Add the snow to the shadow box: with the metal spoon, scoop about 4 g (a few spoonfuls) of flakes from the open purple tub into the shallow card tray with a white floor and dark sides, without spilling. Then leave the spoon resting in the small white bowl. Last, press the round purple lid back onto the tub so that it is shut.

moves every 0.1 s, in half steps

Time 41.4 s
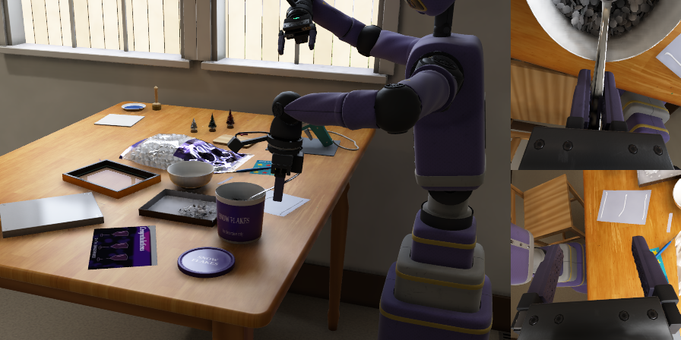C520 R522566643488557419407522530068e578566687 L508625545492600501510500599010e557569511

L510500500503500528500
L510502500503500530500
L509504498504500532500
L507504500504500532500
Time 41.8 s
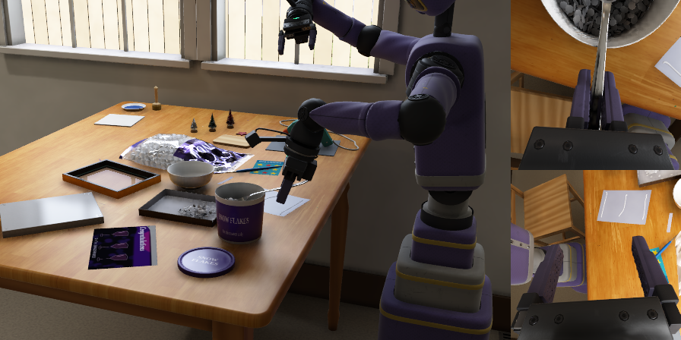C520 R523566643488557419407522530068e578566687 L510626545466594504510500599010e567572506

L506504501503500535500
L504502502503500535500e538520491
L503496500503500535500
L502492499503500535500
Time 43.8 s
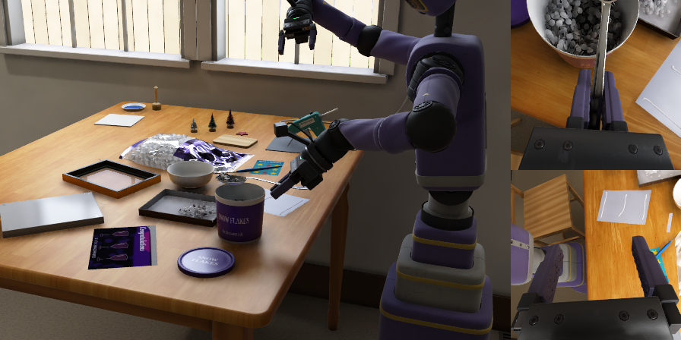C520 R523566643488557419407522530068e578566686 L505625552428569501502500600010e571575505

L461494571498476501500e362468565
L459496573501476502500e378482581
L459496575501476502500
L460494574501478502500
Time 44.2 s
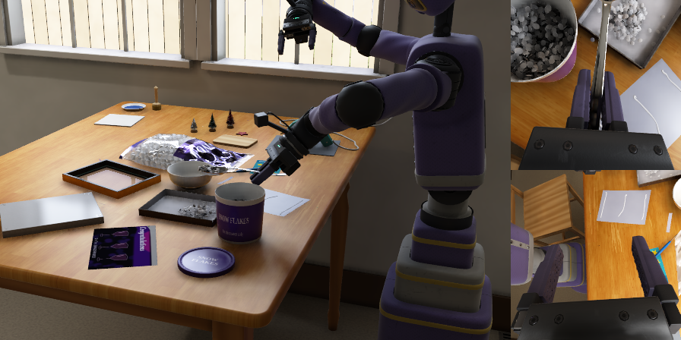C520 R522567643488557419407522530068e578566687 L495624568428568487483500598010e544570521

L458496574500478500500
L458500571499476496500
L471508559500476483500
L485516544501478472500
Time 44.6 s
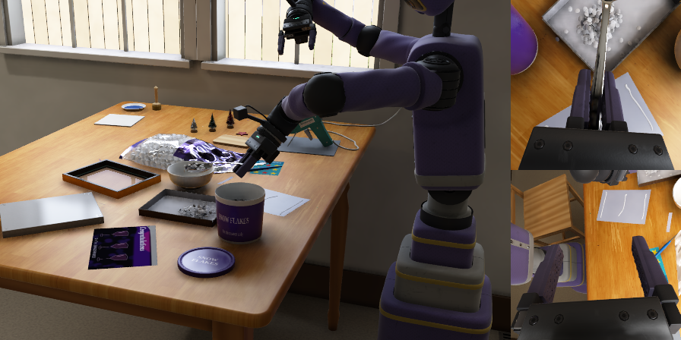C520 R522567644488557419407522530068e578566687 L487626583439575474464504593010e531570542

L496522528502482466500
L501524514501486462500
L502520506497492460500
L503516500495498459500
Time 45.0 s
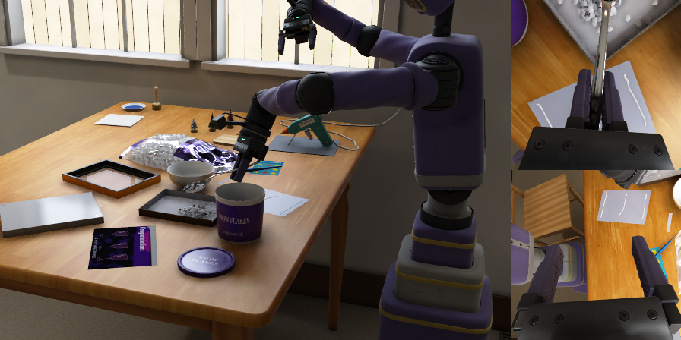C520 R523566644488557419407522530068e578566687 L486632586467589468459517590010e528572553

L506502491489510461500
L507488480483524463500
L507480475481530464500
L504480475481532464500e497490532
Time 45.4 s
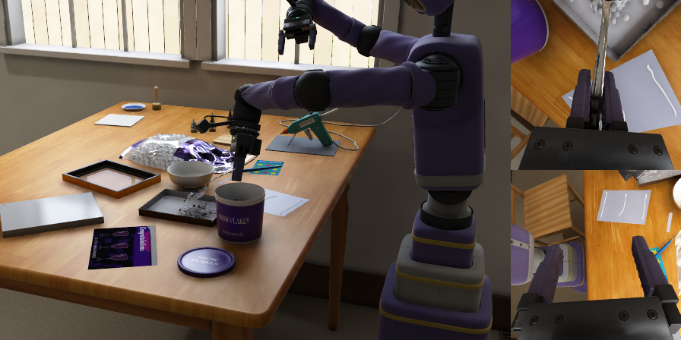C520 R523566644488557419407522530068e578566687 L487630583485591462479535591010e528572557

L502480476479532466500e497492540
L499478478478534467500
L498480477476536471500
L498482477474538475500
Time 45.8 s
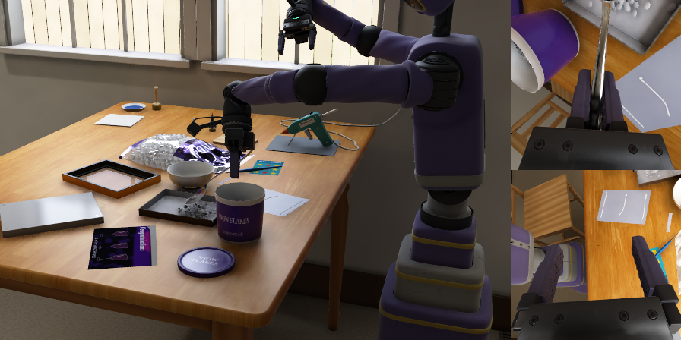C520 R523567644488557419407522530068e578566687 L486626577497585447518553583010e528570564

L496482478472538479500
L496484478471540484500
L497484480471542484500
L494484482471540484500
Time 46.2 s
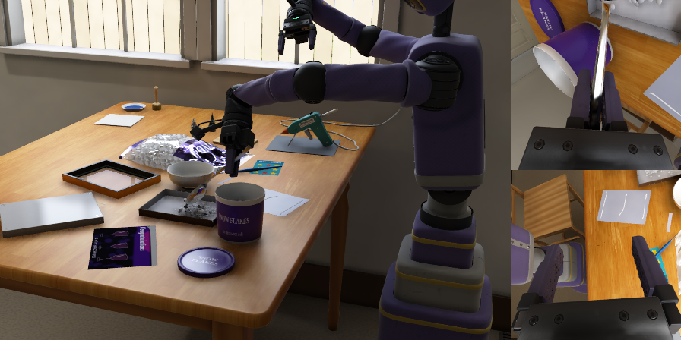C520 R523566644488557419407522530068e578566687 L484622573489572431549564559010e528570567

L491482484471540484500
L489482486472540483500
L488482487472540483500
L489484488474538485500
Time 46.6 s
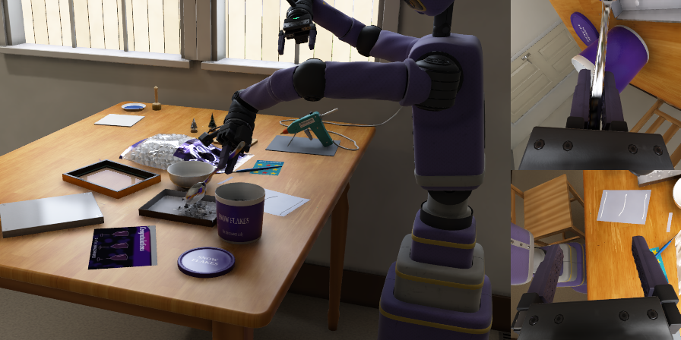C520 R523567644488557419407522530068e578566687 L481619570474558423571565525010e528569568

L495490494483524490500
L504494499497506500500
L518486507522494513500
L528474514545486524500
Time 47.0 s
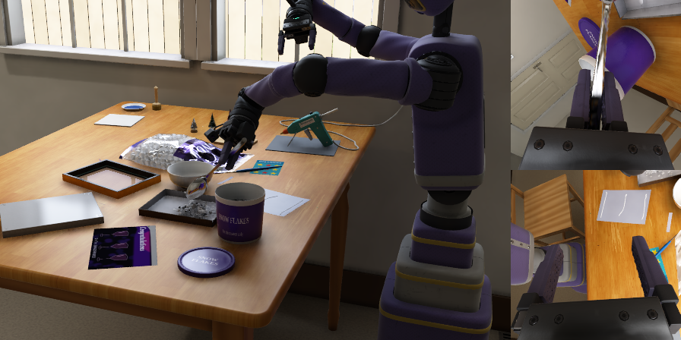C520 R522567644488557418407522530068e578566687 L482616571469562428569567527010e528566565

L531472522555482527500
L527480527556482525500
L517494537557486520500
L505506546561490515500
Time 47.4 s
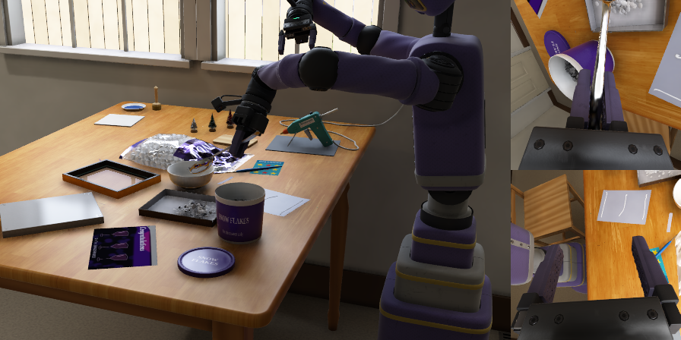C520 R523566644488557418407522530068e578566687 L486614579463582456554558561010e529560552

L492518553560496507500
L483530558560502503500
L478536561560504500500
L478538564560506500500
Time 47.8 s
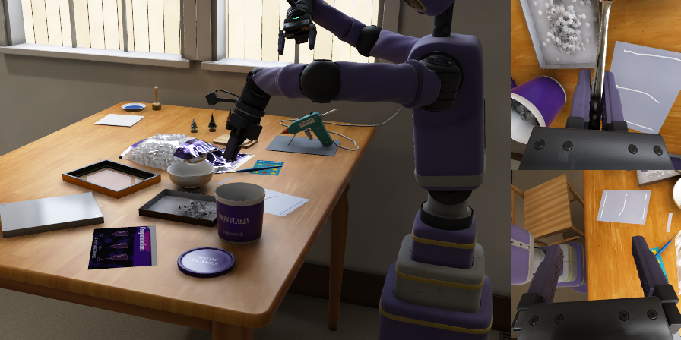C520 R523566644488557419407522530068e578566687 L482621592462592495554526580010e530565547

L479540568560506500500
L481536564556506501500
L489520538536502501500
L498506511
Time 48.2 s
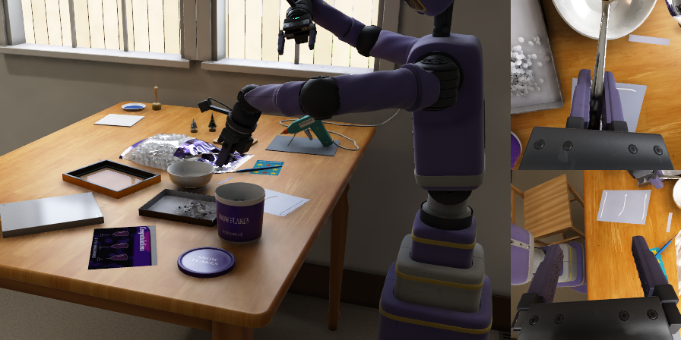C520 R522567644488557419407522530068e578566687 L478627603463589525557500582010e530573547

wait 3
L503498500
hold
hold
L498520504
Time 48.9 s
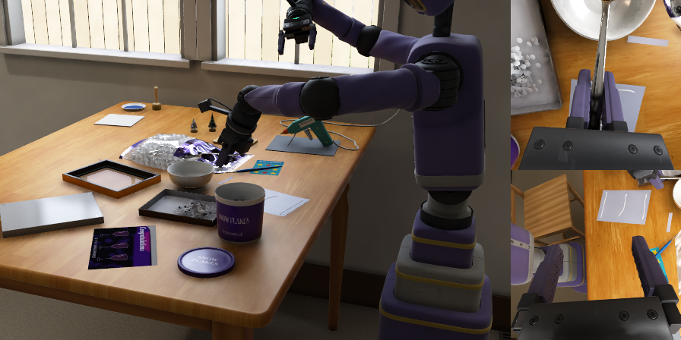C520 R523566644488557419407522530068e578566687 L478627603462589526556500583010e530573546

L493544508
L492548509
L494540505
L497530502
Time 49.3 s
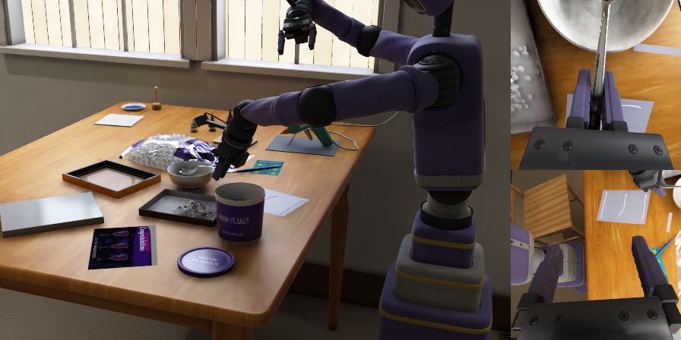C520 R522567644488557419407522530068e578566687 L476637605463589526556500583010e529578551

L501520502
L503510500
L503502500500500500514
L504500499
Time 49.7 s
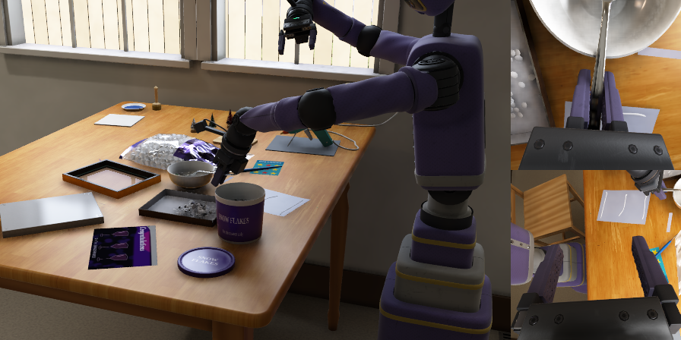C520 R523566644488557419407522530068e578566687 L475640605462589526556500583013e529580553

hold
hold
hold
hold
hold
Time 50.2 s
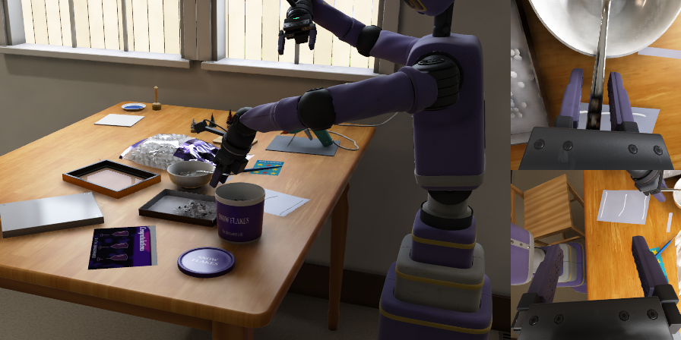C520 R523566644488557419407522530068e578566687 L475640605463589526556500583024e529580553

hold
L505498496
hold
hold
hold
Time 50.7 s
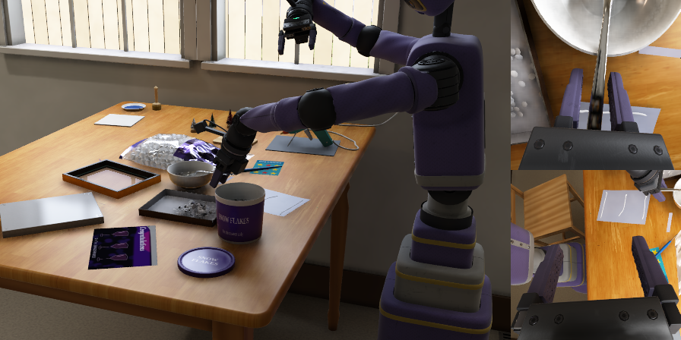C520 R523566644488557419407522530068e578566687 L475640605462589526556500583024e529580552

L509480496
L514458492
L514446492
L512438493
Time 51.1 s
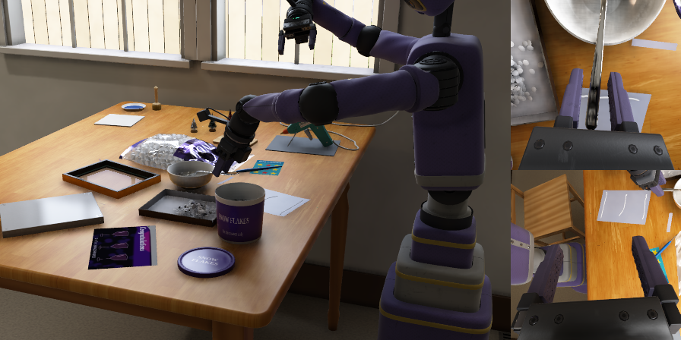C520 R523566644488557419407522530068e578566687 L477631603462589526556500583024e530576548

L511430494
L508430491502498499497
L506448471509484498500
L505472446518468497500
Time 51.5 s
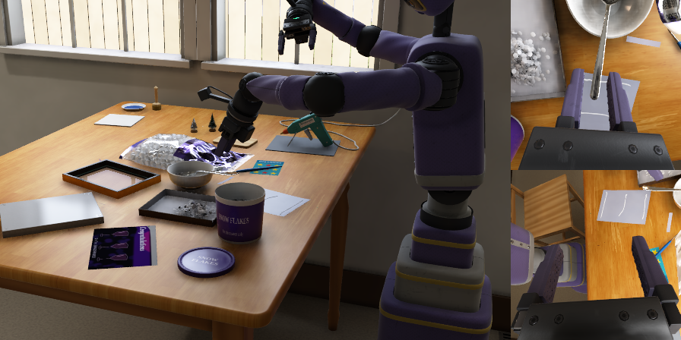C520 R523567644488557418407522530068e578566687 L478619599461588527549495587022e531570543

L502482436523460498497e522496446
L501484434525458497495e525496449
L501482434522460496500
L502482436522460496500
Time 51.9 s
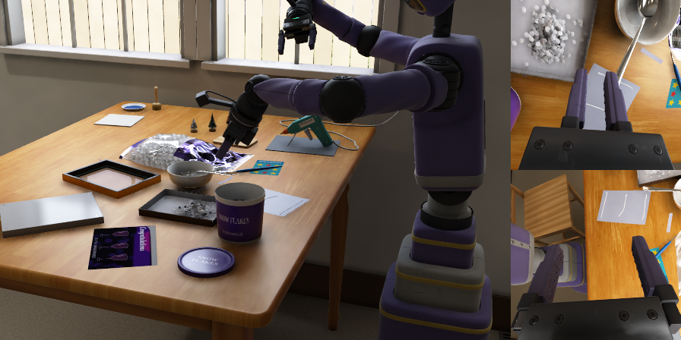C520 R523566644488557419407522530068e578566687 L478615584454584529519478596016e537569530

L502484436522460496500
L502484436522460496495
L502484436522460496500
L502482436522460496500
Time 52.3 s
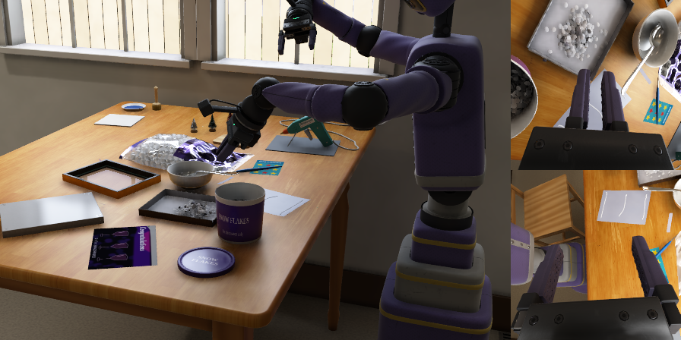C520 R523566643488557419407522530068e578566687 L478612571448581528492463592011e545570520

L501482434522460496500
L502482436520460497497
L502484436520458497500
L502484436522458496500
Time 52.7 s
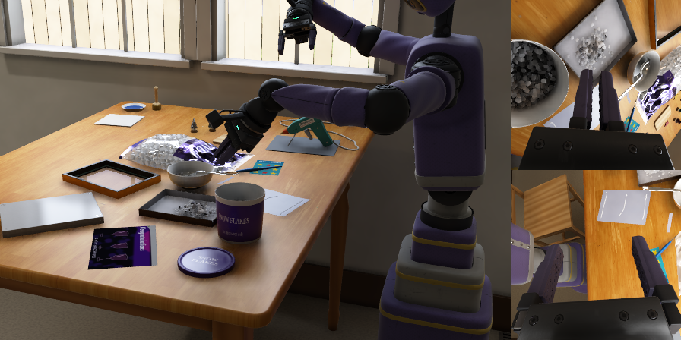C520 R523566643488557419407522530068e578566687 L478608554441577524460447575007e553570513

L503486433522460496500
L501492432520460497493
L499504431522460499500
L496516431523460498500
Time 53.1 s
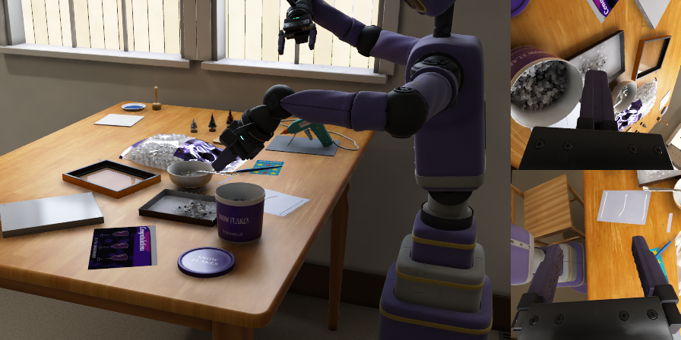C520 R523566643488557419407522530068e578566687 L477608539436575518440437548000e560570509

L495534429520462497500
L493554430518464497500
L489570436516470498500
L488578444513474498500
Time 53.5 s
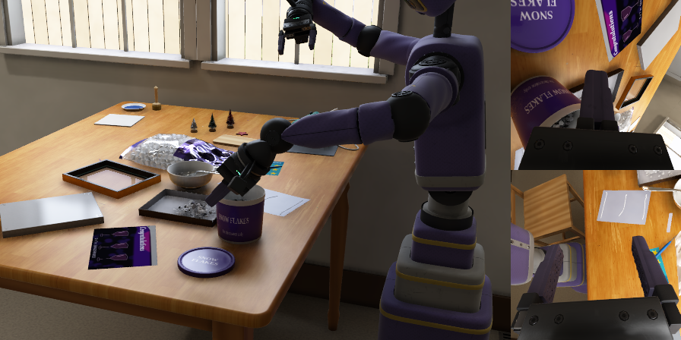C520 R523566643488557419407522530068e578566687 L475622524434574512429433522000e561571509

L489582448510478497500
L490578453509480498500
L496546471506488501500
L501512492
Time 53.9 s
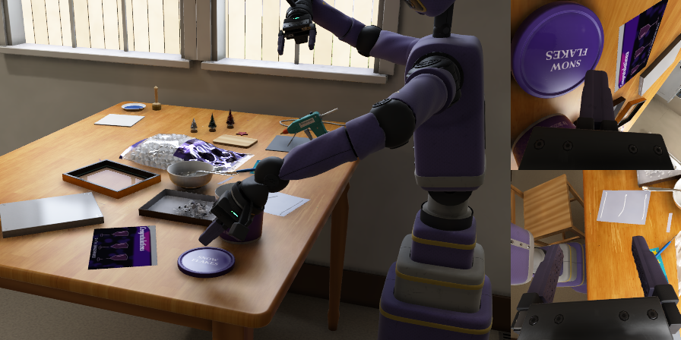C520 R522567643488557419407522530068e578566687 L472635515433574509427433509000e556575512

hold
hold
hold
hold
L504498505
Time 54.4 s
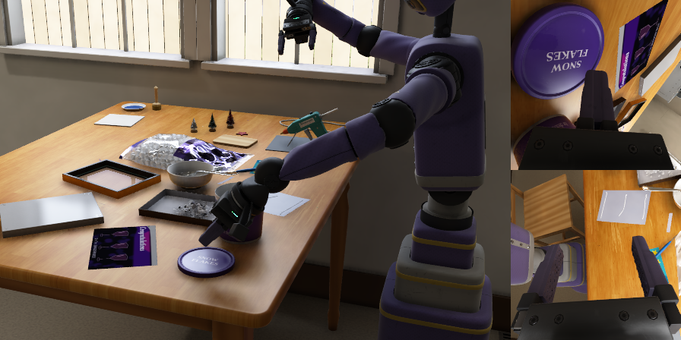C520 R522566643488557419407522530068e578566687 L472635515433574509426433509000e556576512

L502498506
hold
hold
hold
L504522502
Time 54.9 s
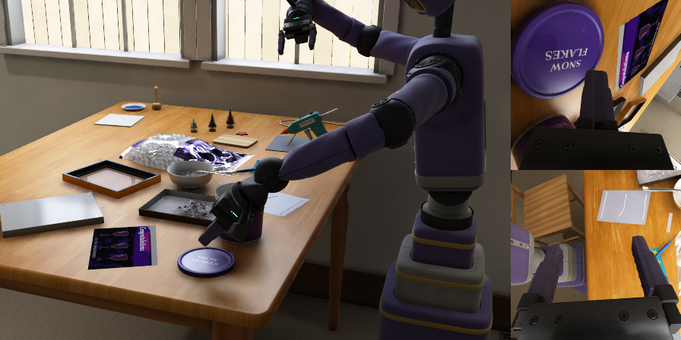C520 R522566643488557419407522530068e578566687 L472635516433574509426433509000e555576512

L504544502e474514519
L502538503e479516518
L503520500e487514512
L506510501
